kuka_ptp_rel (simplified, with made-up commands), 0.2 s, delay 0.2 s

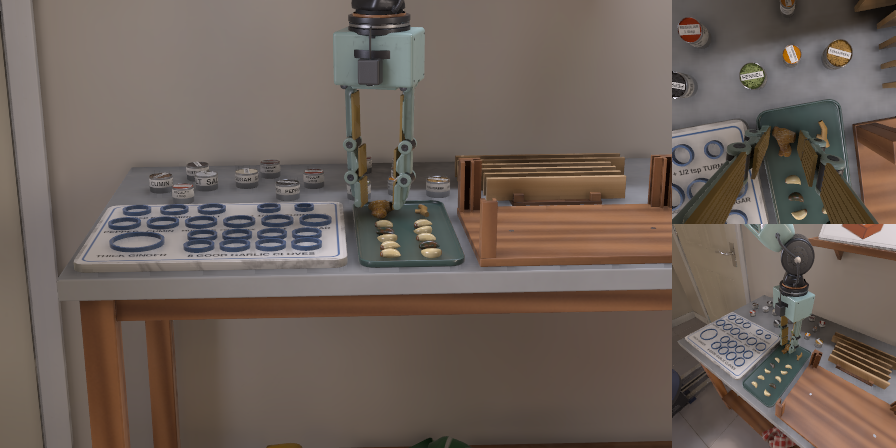R joints 57 63 67 0 50 -39, 563 -831 40, 0 0 -100, -31 -95 0, 46. Torso joints 165. Camera -1024 -741 472, 96 -1 -29, -2 -100 -1

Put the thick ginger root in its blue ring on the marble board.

PTP_REL {A1 0.03, A2 0.00, A3 0.09, A4 -0.01, A5 -0.09, A6 -0.03}
